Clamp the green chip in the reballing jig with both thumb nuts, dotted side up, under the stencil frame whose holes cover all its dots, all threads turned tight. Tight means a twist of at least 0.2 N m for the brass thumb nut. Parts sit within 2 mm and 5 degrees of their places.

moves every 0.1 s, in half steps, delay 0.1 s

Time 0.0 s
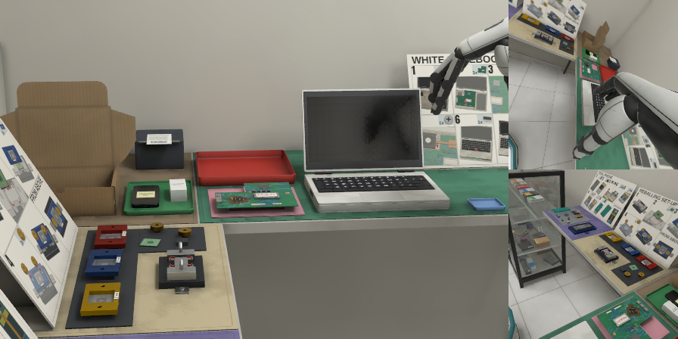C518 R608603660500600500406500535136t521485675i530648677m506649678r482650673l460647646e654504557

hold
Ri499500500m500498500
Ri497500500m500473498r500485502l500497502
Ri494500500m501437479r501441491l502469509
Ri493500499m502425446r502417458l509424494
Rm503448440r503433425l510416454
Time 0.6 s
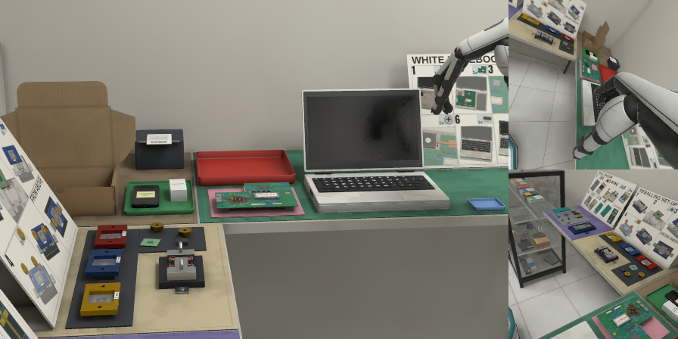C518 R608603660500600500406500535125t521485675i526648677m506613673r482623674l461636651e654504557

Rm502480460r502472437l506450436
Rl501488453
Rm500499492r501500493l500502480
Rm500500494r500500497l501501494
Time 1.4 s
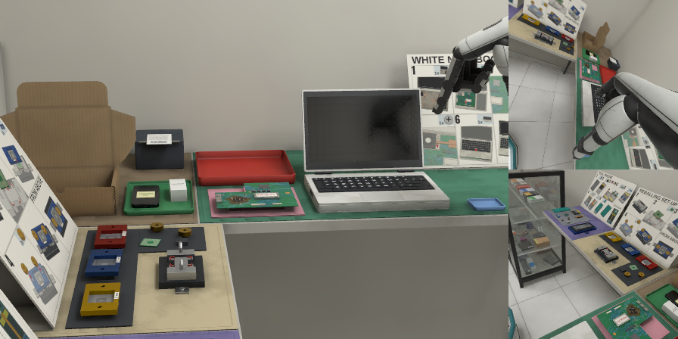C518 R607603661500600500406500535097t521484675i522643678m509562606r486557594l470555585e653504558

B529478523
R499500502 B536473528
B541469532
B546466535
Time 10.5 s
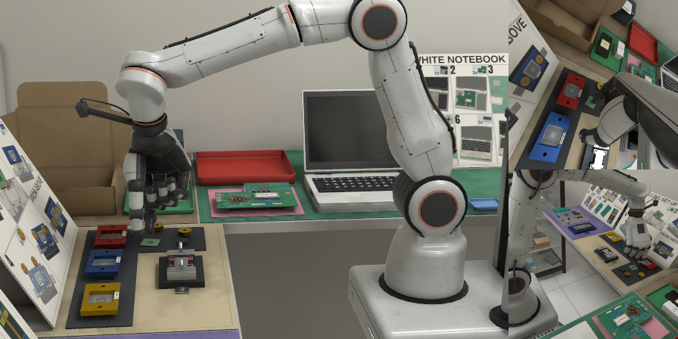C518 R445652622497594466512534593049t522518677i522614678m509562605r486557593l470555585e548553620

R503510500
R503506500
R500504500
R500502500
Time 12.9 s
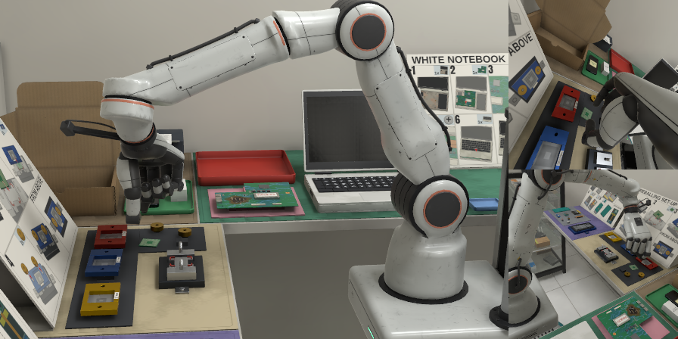C518 R443649626500600497512503599023t524535658i523597660m509562606r486557594l470555585e542556614

R510462490461502506500t500485515i499514514
R507464490462500504500t499491507
R506472492472500504500t498495502i500504502
R505482496483502502500t501498501
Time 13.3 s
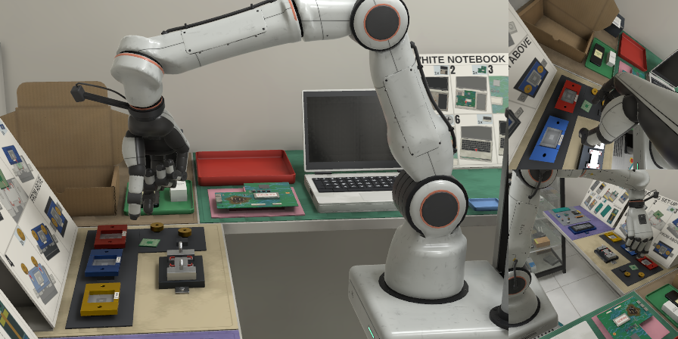C518 R444642623497596471512529595047t523519676i522613677m509562606r486557594l470555585e549553619

R503492500t502499500
Rt499500500
hold
hold
R503510500
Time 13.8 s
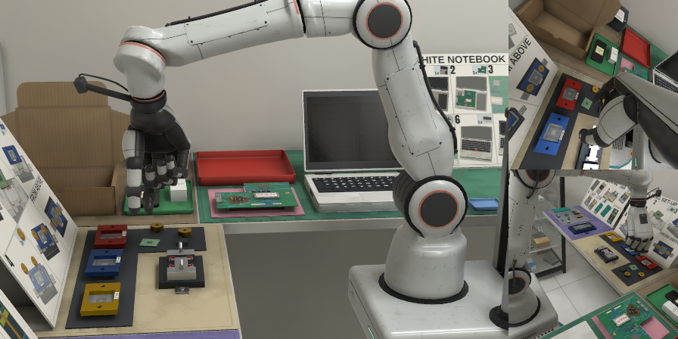C518 R445640622496594467513534593049t522518677i522615678m509562606r486557594l470555585e550552620

R501524498
R501538498
R501544498499500502500
R503542500
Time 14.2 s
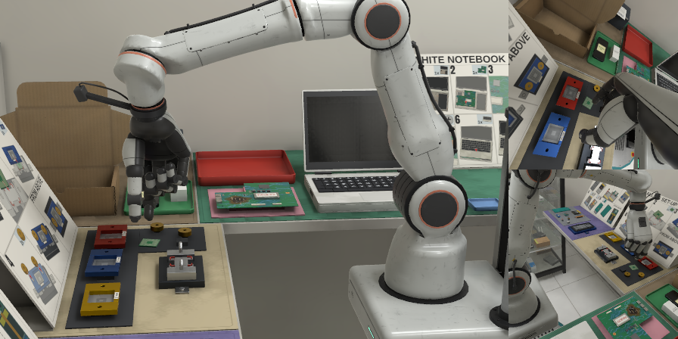C518 R445645622496594467513534593049t522518677i522615678m509562606r486557594l470555585e549553620

R502534501
R502524501
R502518501
R502512501
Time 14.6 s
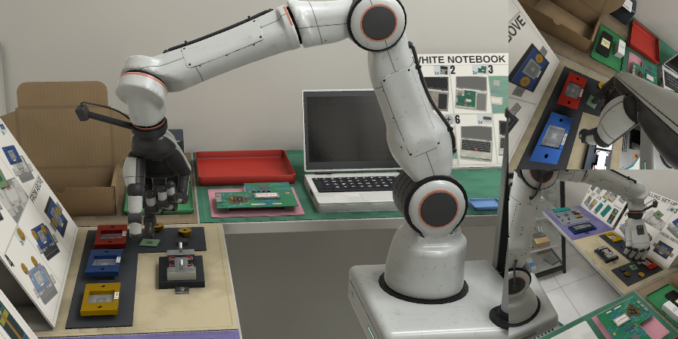C518 R445653621495594466513534593049t522518677i522615678m509562606r486557594l470555585e548553620

R502508501
R503504500
R503504500
R498504493i500501501
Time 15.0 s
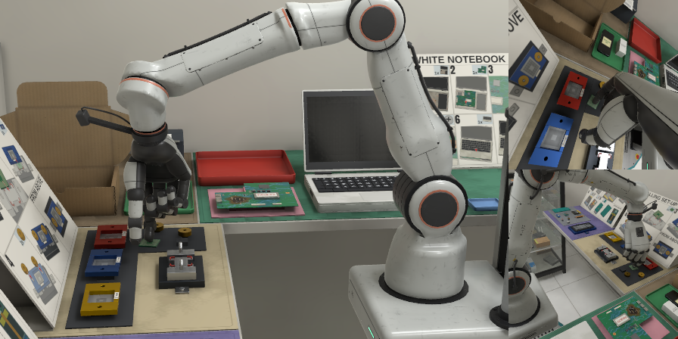C518 R445655622495594467513534593049t522518677i521614677m509562606r486557594l470555585e547553620

R492504484
R487506478i500501501
R485506476
R491496486501498498500
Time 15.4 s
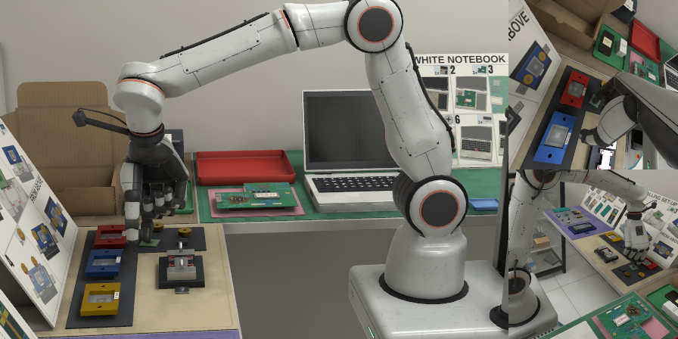C518 R443655619495594467513533594049t521518677i521615678m509562606r486557594l470555585e546554619

R498484499506498499500t500501500i501499500
R504476518521500498500t500505496i500493491
R509476534539500494500t501510488i502488481
R509484534542500494500t501512479i502489480
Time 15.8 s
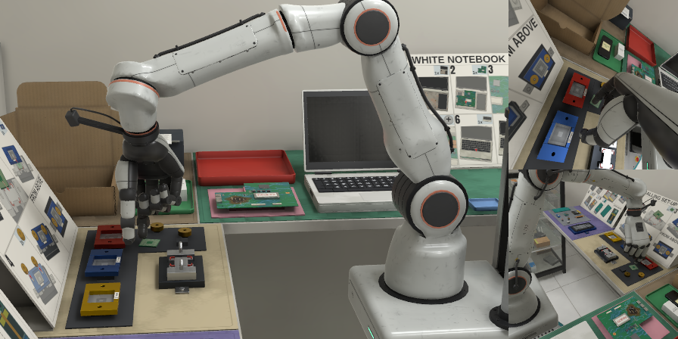C518 R442652620496597475513525596045t522520676i521611676m509562606r486557594l470555585e544555617

R506490529536500495500t500505487i502490488
R504492518522500497500t500502491i500497496
R502496507t501506497i500497500
R502498504503500500500t501510496i500498499m500500499r500500499l500500499
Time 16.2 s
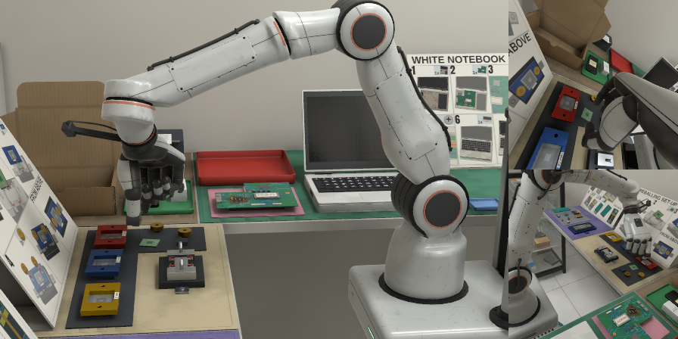C518 R443650627500600500513500599028t522531657i524598656m509562606r486557594l470555585e542556614

R502500501t500501500i500499500m500501500
Rt500499500i500499500m500501500
R501494498494500501500t500493502i499506502m500500501
R504482495483500502500t497491511i498511512r500500501l501500500
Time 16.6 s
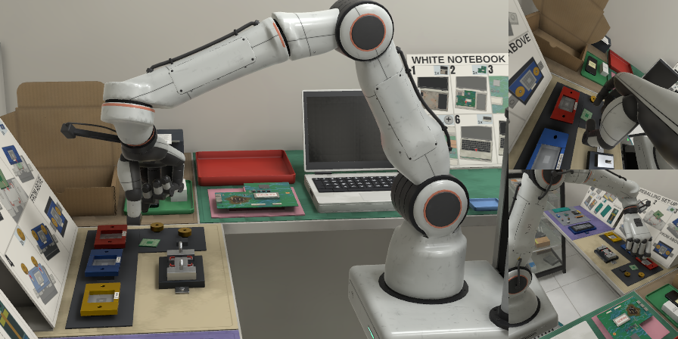C518 R443650628500600501513499599023t523536655i524597656m509562605r486557593l470555584e541556614

R506470492472500504500t498488517i498515521
R510464487462500504500t501488517i499511516
R510464487461500506500t502493510i500505507
R507468490469498504500t501496504
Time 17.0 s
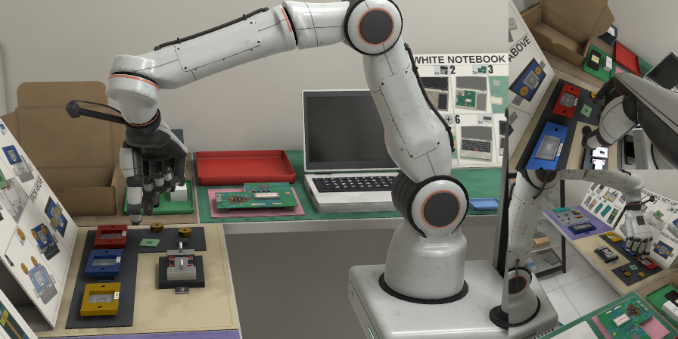C518 R444645624498598482513518598045t521522672i521614677m509562606r486557594l470555584e546554618

R505478494480498503500t502497501
R502490497490500503500t502499500
Rt498500500
Rt497501500
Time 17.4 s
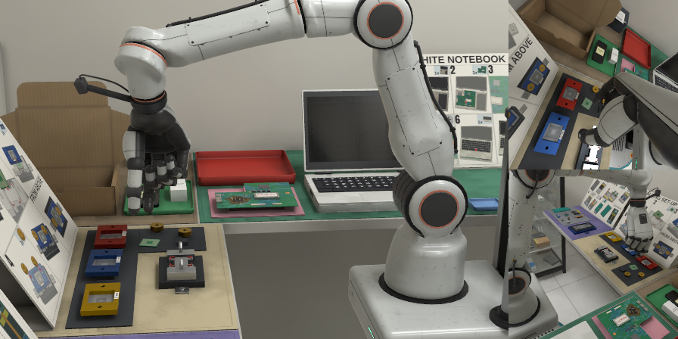C518 R445640622495594467512534593050t524517677i521615678m509562606r486557594l470555584e551552620

hold
R502506501
R500520500500500497500
R500532500
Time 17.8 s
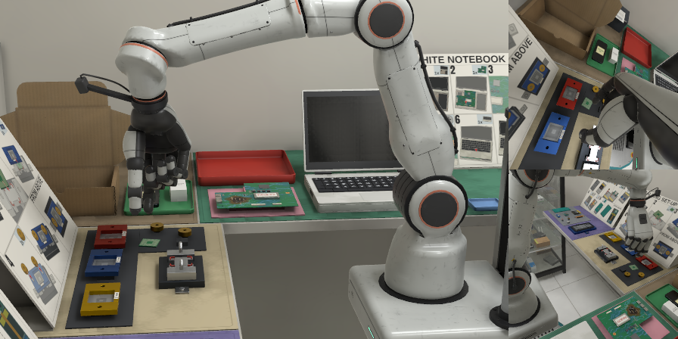C518 R445641622495594467512534593049t522518677i521615678m509562606r486557594l470555584e551552620

R500540500
R503540500
R503536500
R502528501
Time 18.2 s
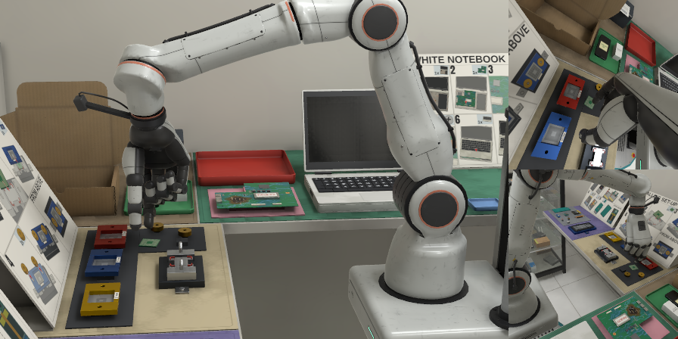C518 R445649621497594466512534593049t521518677i521615678m509562606r486557594l470555584e548553620

R502520501
R502514501
R502508501
R502504501
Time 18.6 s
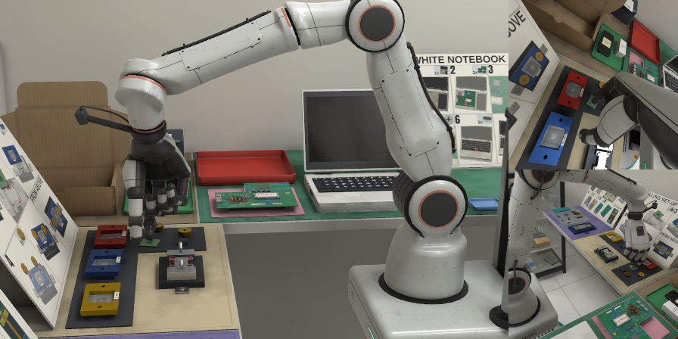C518 R445654621497594466512534593049t521518677i521615678m509562606r486557594l470555584e547554620

R502504501
R496504495
R490502483
R485502476
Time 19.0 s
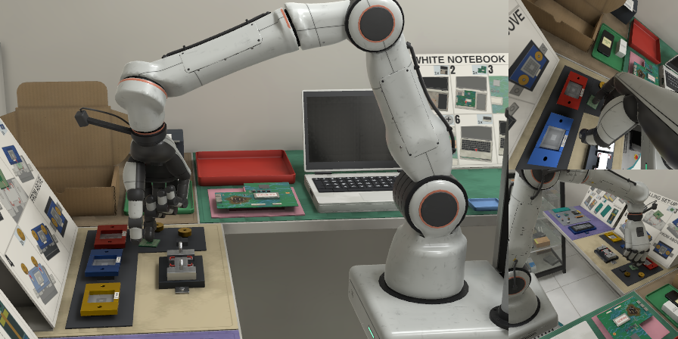C518 R444655621496594467512533593049t521518677i521614678m509562606r486557594l470555584e547554620

R484504475
R487498480500500500500
R495484494504500501500i500501501
R503474512518500499500t500503498i500493491
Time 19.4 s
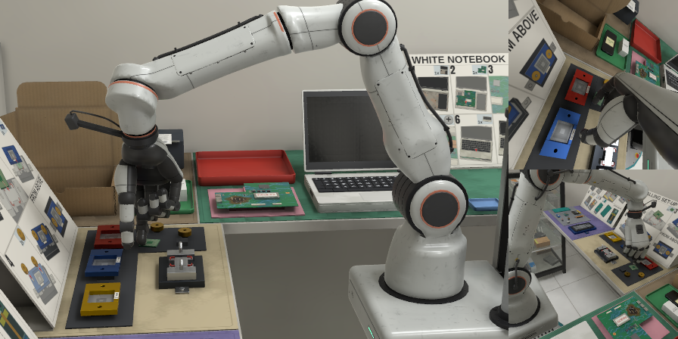C518 R441655617497595468513533594049t521518677i521615678m509562606r486557594l470555584e543555618

R509474532535500496500t500508491i501488482
R510484537542500494500t501511482i502488481
R507490530538500493500t501507486i502491489
R506494522528500496500t500502492i501497496
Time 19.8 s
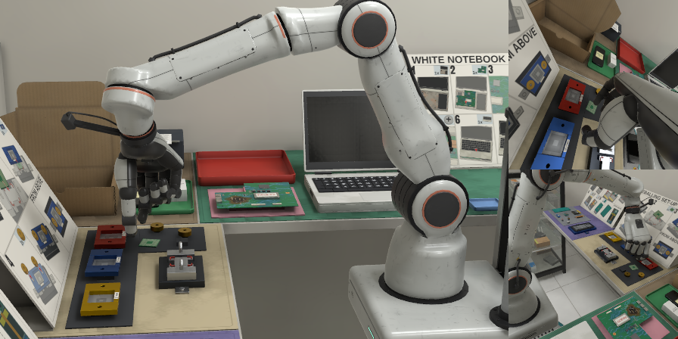C518 R442651623499599489513511599033t522528667i523602661m509562606r486557594l470555584e542556616

Rt501506494i500498499
R502498504t500502498i500497499m500500499r500501500
Rt500506498i501492497m500500497r500501497l500501498
Rt500501498i500499500m500500499r500501500l500500501
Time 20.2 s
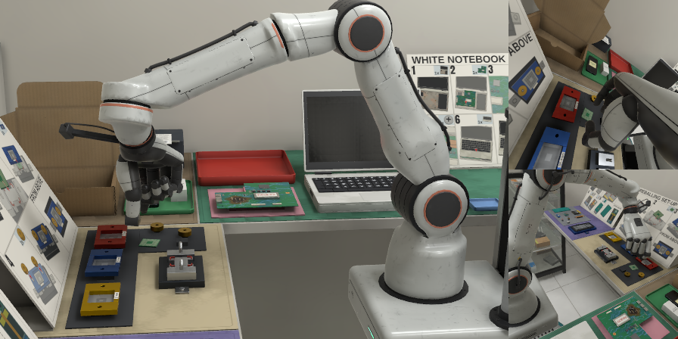C518 R443650627500600501513499599025t523534656i524597657m509562606r486557594l470555584e541557614

Rt501502498m500500501r500500501l500500501
R502496501t501496499i499508501
R504486498489500502500t498491509i497511510
R508476493478500503500t497489517i498515520
